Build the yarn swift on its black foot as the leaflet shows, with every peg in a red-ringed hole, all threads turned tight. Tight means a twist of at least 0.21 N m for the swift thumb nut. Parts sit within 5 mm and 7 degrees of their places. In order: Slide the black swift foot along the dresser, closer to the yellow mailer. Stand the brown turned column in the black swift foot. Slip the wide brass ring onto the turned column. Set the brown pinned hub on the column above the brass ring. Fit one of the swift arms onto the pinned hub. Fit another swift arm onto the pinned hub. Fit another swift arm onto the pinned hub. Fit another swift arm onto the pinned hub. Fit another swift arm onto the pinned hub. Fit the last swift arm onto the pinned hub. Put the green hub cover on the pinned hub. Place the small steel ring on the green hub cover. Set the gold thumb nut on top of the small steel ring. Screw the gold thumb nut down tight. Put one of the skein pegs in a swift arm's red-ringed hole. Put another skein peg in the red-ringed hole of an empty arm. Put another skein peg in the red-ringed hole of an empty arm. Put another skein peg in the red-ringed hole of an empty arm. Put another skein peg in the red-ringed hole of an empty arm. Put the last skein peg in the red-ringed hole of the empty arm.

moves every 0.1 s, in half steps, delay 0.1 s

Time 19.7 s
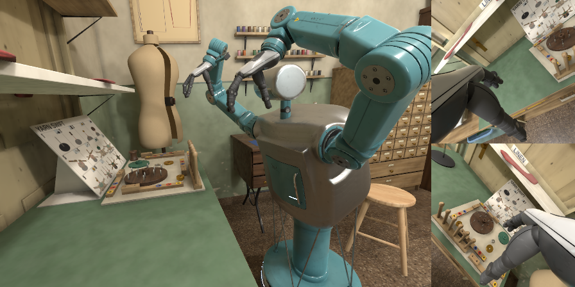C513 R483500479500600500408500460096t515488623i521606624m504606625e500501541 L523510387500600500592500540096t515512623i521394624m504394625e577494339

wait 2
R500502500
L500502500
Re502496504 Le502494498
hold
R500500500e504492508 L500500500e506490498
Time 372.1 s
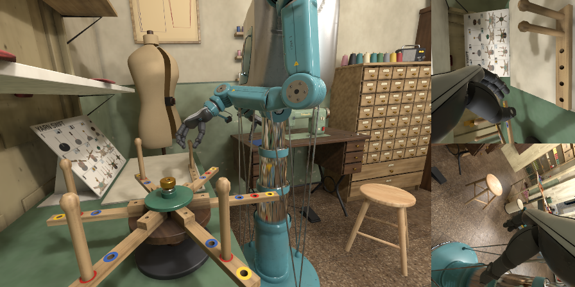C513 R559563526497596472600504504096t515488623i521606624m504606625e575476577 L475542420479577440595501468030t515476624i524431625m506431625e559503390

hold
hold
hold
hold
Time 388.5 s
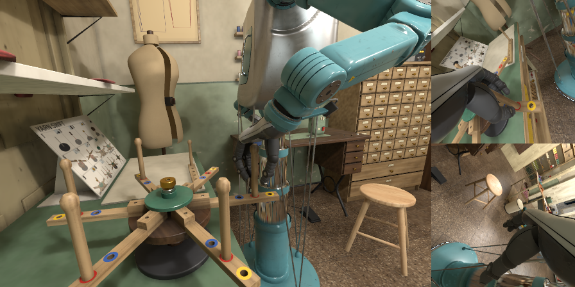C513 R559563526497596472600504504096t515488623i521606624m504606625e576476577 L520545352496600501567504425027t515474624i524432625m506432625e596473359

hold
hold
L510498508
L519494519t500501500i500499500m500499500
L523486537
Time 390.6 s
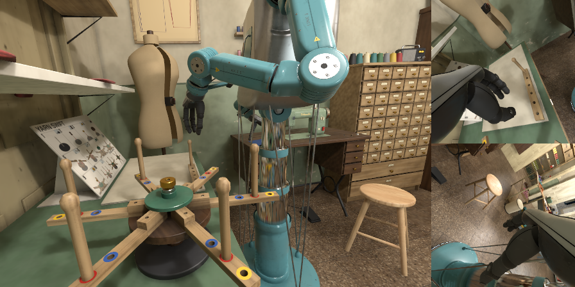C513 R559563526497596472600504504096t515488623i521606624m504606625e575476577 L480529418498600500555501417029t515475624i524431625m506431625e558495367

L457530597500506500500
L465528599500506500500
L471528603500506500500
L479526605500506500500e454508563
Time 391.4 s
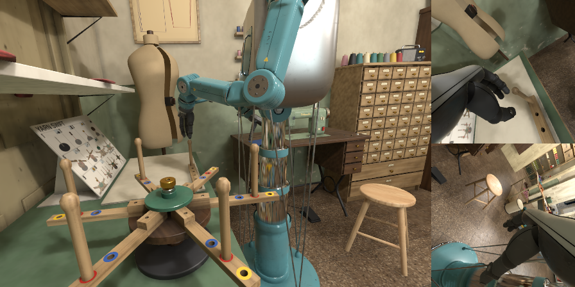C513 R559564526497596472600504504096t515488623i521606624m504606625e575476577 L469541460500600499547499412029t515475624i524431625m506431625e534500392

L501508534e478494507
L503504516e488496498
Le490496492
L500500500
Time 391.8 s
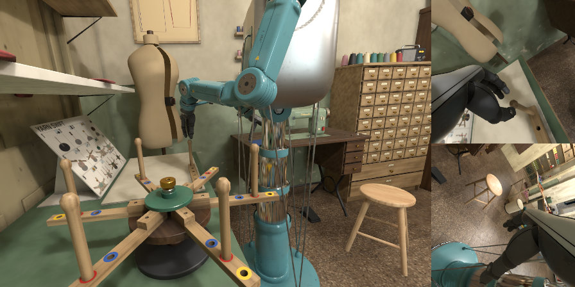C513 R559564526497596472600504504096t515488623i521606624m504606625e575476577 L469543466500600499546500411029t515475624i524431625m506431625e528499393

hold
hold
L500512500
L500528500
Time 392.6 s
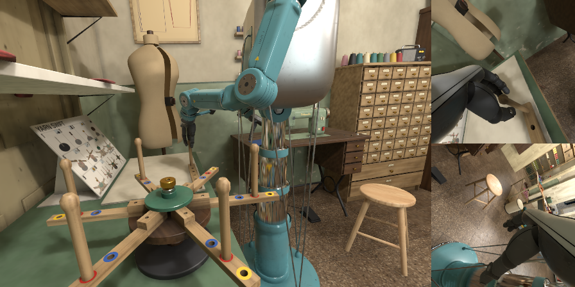C513 R559563526497596472600504504096t515488623i521606624m504606625e576476577 L469555466500600500546500411028t515474624i524432625m506432625e528499394

L500554500500500500500t500496500i500503500m500504500
L500532500t500497500i500503500m500504500
L500514500t500497500i500503500
Lt500501500i499499500m501500500
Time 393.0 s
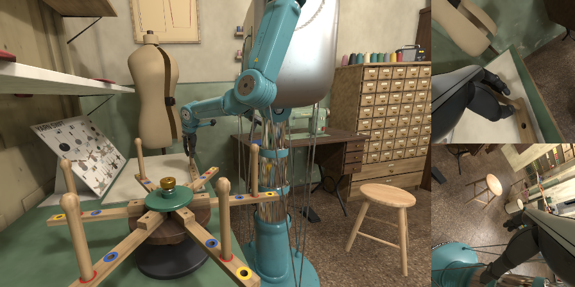C513 R559563526497596472600504504096t515488623i521606624m504606625e576476577 L469565467500600500546500411018t515469624i524436625m506438625e528499397

Lt500496499i499501500m500502499
Lt500497500i500503500m500503500
Lm500504501
Lt500498501i500504501m500503501
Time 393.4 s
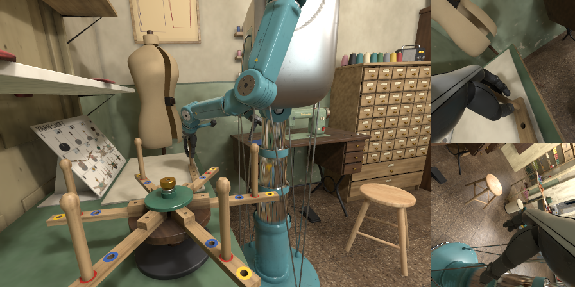C513 R559563526497596472600504504096t515488623i521606624m504606625e576476577 L469565466500600500546500411013t516467624i524438625m506440625e529499397

Lt500497500i500504500m500505500
Lt500496500i500505500m500506499
Lt500501500i500506500m500501500
Li500505500
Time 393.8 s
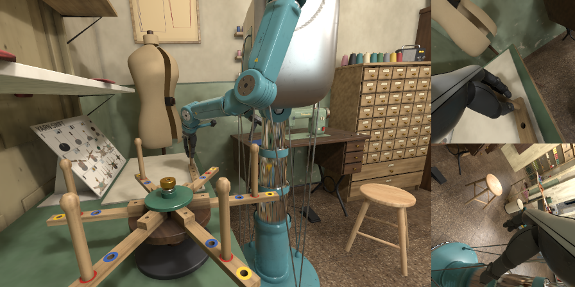C513 R559563526497596472600504504096t515488623i521606624m504606625e576476577 L469565466500600500546500411008t516466625i524443625m507443626e529499397

L500502500t499497499i500501499m500502499
Lt500492498i499500499m500504498
Lt501488497i499501499m500505498
Lt501490497i499503499
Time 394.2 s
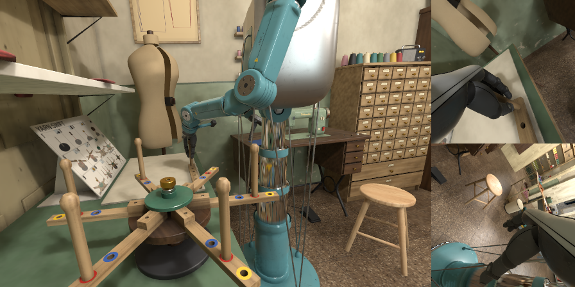C513 R559564526497596472600504504096t515488623i521606624m504606625e576476577 L469565466500600500546500411007t515466624i524444625m507443626e529499397

Lm499505498
Li499504499m499506498
hold
hold
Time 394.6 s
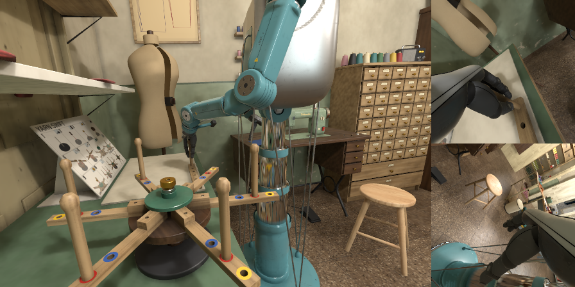C513 R559563526497596472600504504096t515488623i521606624m504606625e576476577 L469565466500600500546500411006t516465624i524444626m506444626e528499397

L500490500i499505498m500506497
L500480500t500491497
L500468498t500490497
L500458496i499504499
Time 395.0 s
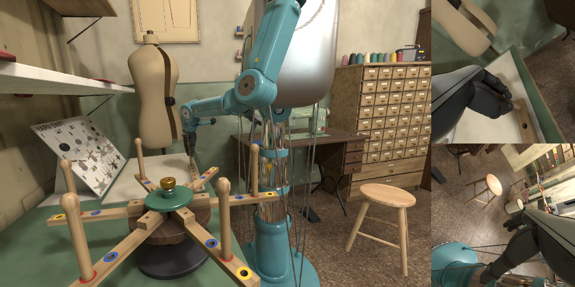C513 R559564526497596472600504504096t515488623i521606624m504606625e576476577 L469561466500600500546500411006t516465624i524444625m506444625e529499395

L503440484
L509430466500496500500
L516438439500494500500
L521456415500492498500t500488497i499505498
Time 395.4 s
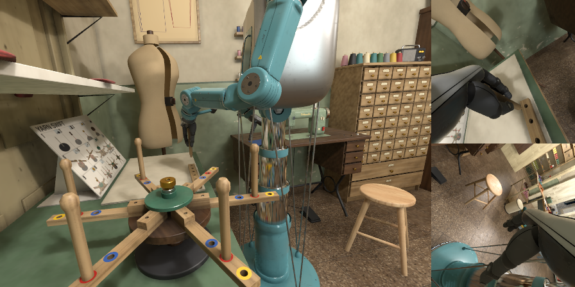C513 R559564526497596472600504504096t515488623i521606624m504606625e576476577 L470549461499600500547500412006t516465624i524444626m506444625e530499390

L525472399500490498500m499506497
L527480395500490498500
L525484395500490500500
L525486395500490500500
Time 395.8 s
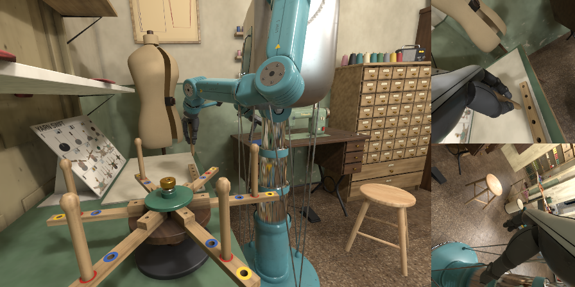C513 R559563526497596472600504504096t515488623i521606624m504606625e576476577 L475543440500600500553500415005t516464624i524444625m506444625e538496373

L527486395500490498500e552460422
L527484397500490498500
L525484397500490500500
L525486395500490500500
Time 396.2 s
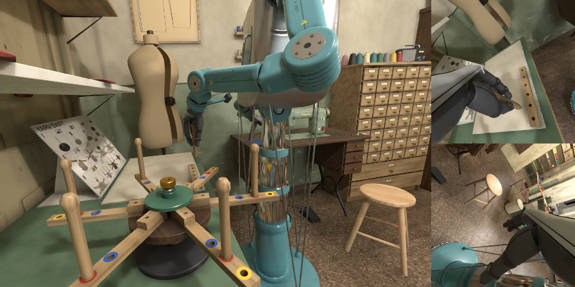C513 R559563526497596472600504504096t515488623i521606624m504606625e576476577 L481540418500600500560500420005t516464624i524444625m506444625e549488356

L525486397500490500500
L525486403500490498500
L521490419500492498500
L516498437498494500500t499489496
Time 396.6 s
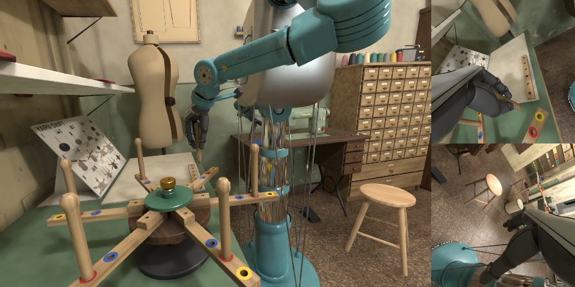C513 R559563526497596472600504504096t515488623i521606624m504606625e575476577 L486537397500600501565500424005t516464624i524444625m506444625e557472341

L509510464498496500500
L504518486
L500514496
hold
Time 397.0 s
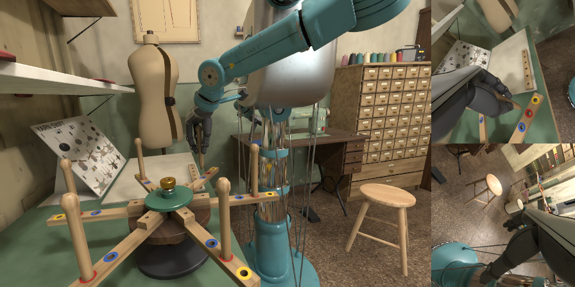C513 R559564526497596472600504504096t515488623i521606624m504606625e576476577 L488539390500600500567500426005t516464624i524444625m506444626e560465337

L500502500
hold
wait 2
L510500498e510498500
L518502495
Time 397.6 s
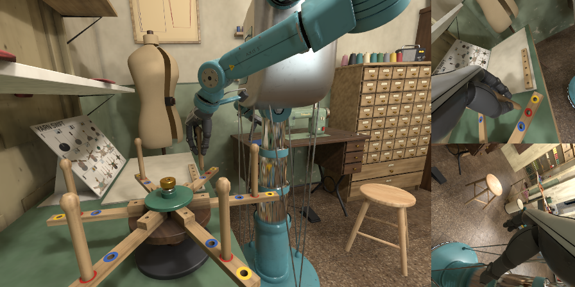C513 R559563526497596472600504504096t515488623i521606624m504606625e575476577 L488539390501600500567500426005t516464624i524444625m506444626e560466337

L524504493502500502500
L522504493
L514502496
hold
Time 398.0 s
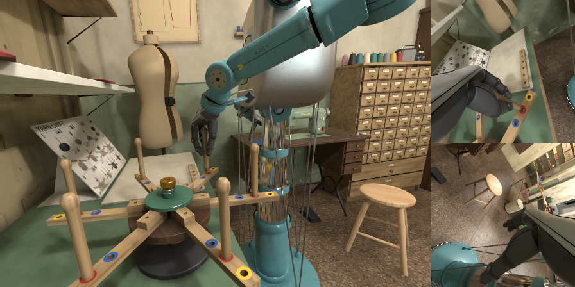C513 R559563526497596472600504504096t515488623i521606624m504606625e576476577 L492540389500600501567501426005t516464624i524444625m506444626e563463336

hold
hold
L500504500
L500508498498500500500t498489496
L500510498
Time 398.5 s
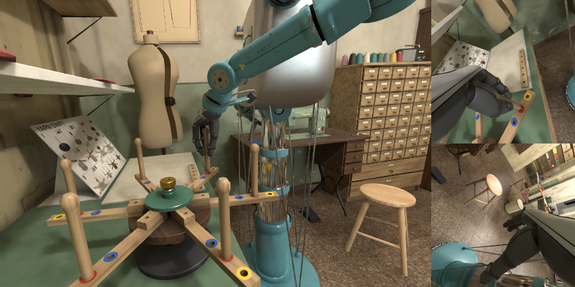C513 R559563526497596472600504504096t515488623i521606624m504606625e576476577 L493540389500600501567501426005t516464624i524444625m506444626e563462336

L500510500
L500510500
L500510500
L500510500
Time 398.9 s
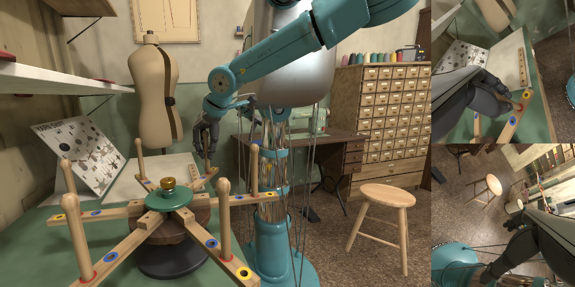C513 R559563526497596472600504504096t515488623i521606624m504606625e576476577 L492542389499600500567500426005t515464624i524444625m506444626e563464337

L500512500
L500512500
L500510500
L500500500
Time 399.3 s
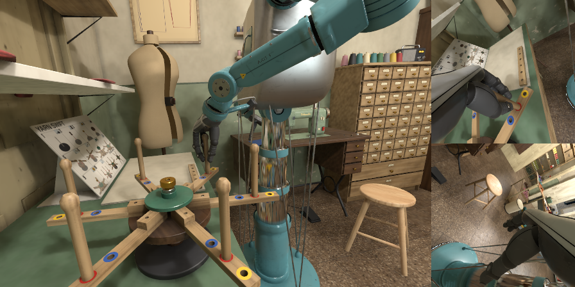C513 R559563526497596472600504504096t515488623i521606624m504606625e575476577 L492544389499600500567500426005t514464624i524445625m506444625e563465337

hold
hold
hold
hold
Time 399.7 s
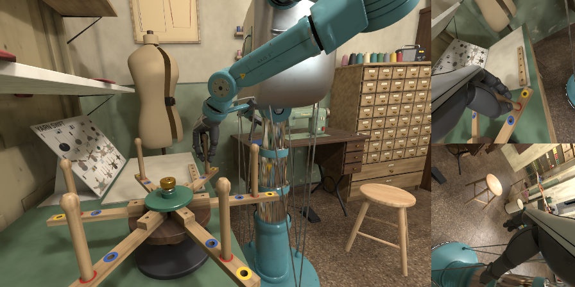C513 R559564526497596472600504504096t515488623i521606624m504606625e575476577 L492544389500600500567500426005t514464624i524445625m506444625e563465337

Lt500489497
Lt500491498i499504499m500505498
L502500500t500497499i500501499m500502499
Lt500500499i500499500m500499500
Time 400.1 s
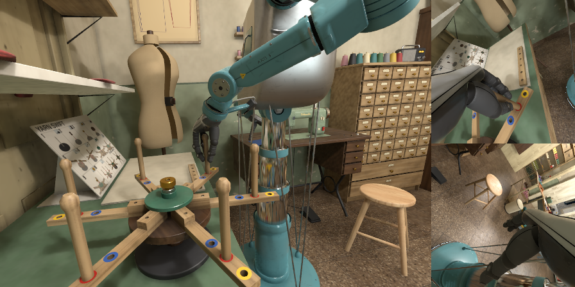C513 R559563526497596472600504504096t515488623i521606624m504606625e576476577 L492544389500600500567500426006t514465624i524445625m506444625e563465337

Lt500501500m500499500
Lt500502500i500498500m500498500
Lt500502500i500497500m500498500
Lt500505500i500493500m500494500
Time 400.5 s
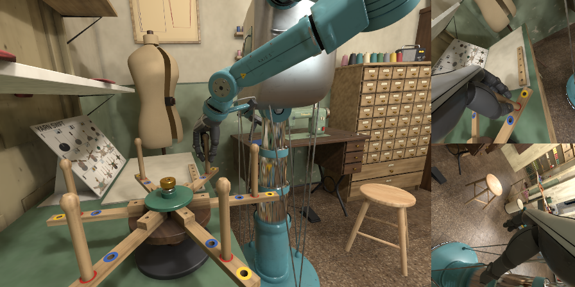C513 R559563526497596472600504504096t515488623i521606624m504606625e576476577 L493544389500600500567500426010t514467624i524443625m506442626e563465337

Lt500508500i500490500m500490500
Lt501506500
Lt501504500m501495500
hold
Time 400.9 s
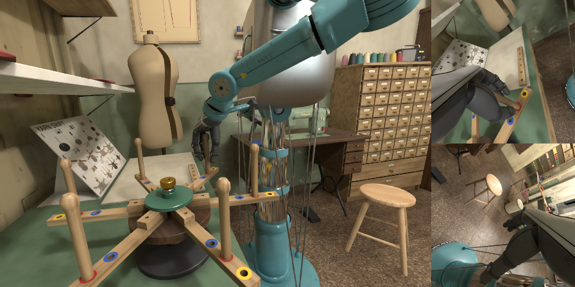C513 R559563526497596472600504504096t515488623i521606624m504606625e576476577 L493544389500600500567500426026t515474624i524433625m506432626e563465337

Li500499500
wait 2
L494494494
L488484488
L477468481
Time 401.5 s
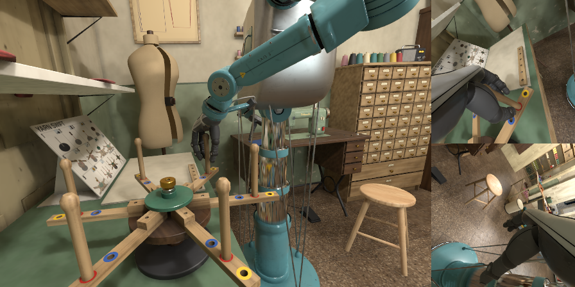C513 R559563526497596472600504504096t515488623i521606624m504606625e576476577 L491543388500600500567500426028t515475624i524432625m507431626e562464336

L471450475t500503500i500497500m500497499
L477428479t500509500i500491500m500492499
L490412488t500508500m500492500
L506406506e497422474
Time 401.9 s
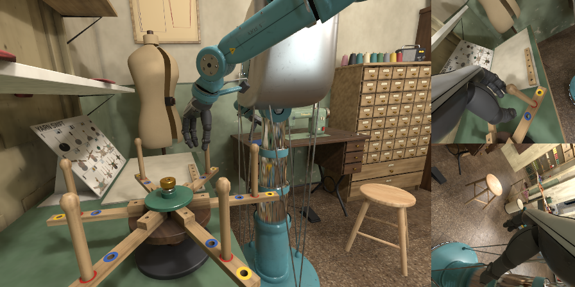C513 R559563526497596472600504504096t515488623i521606624m504606625e576476577 L487531384499600500567500426038t515480624i524426625m507426625e559456332

L519410519e526462491
L525420523e542496503
L523430517
L516450511
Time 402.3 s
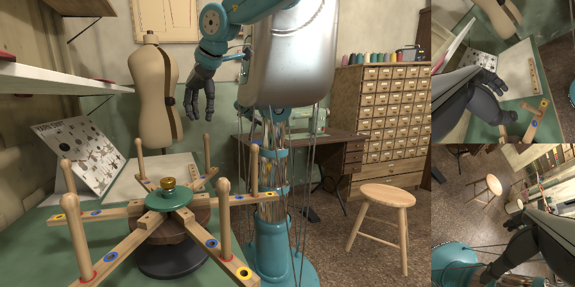C513 R559564526497596472600504504096t515488623i521606624m504606625e575476577 L491511388499600500567500426045t515483624i524423625m507423625e564447330

L508470506
L504488504
L502496502
hold
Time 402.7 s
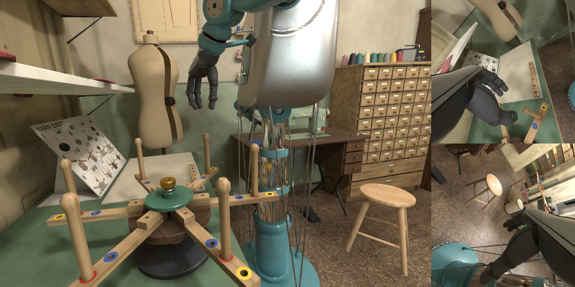C513 R559563526497596472600504504096t515488623i521606624m504606625e575476577 L493507389499600500567500426045t515483624i524423625m507423625e567448331

L500500500
hold
hold
hold
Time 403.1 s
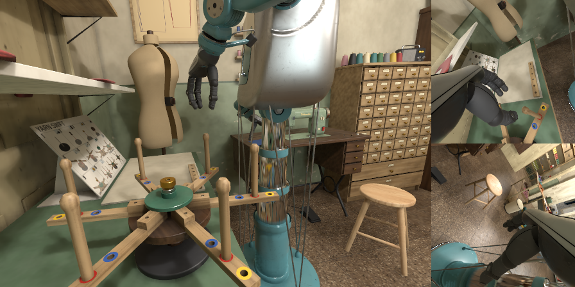C513 R559563526497596472600504504096t515488623i521606624m504606625e576476577 L493507389500600500567500426045t515483624i524423625m507423625e567448331

hold
hold
hold
hold
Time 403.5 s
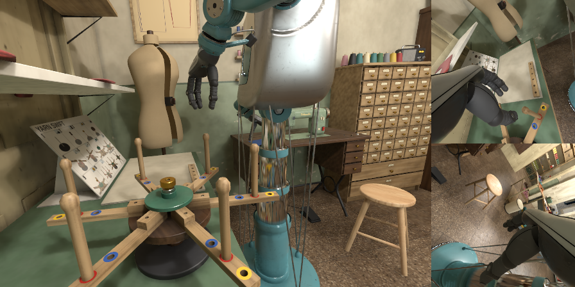C513 R559563526497596472600504504096t515488623i521606624m504606625e575476577 L493507389500600500567500426045t515483624i524423625m507423625e567448331

done
